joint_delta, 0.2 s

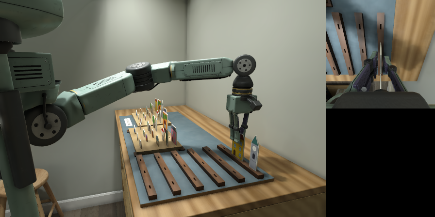R joints 10 106 91 69 75 95 55, 659 -441 108, 0 0 -100, 71 -70 0, 16. Torso joints 618. Base. Camera -54 -545 369, 84 49 -23, 50 -87 -1

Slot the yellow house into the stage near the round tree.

R500500500500500500500484
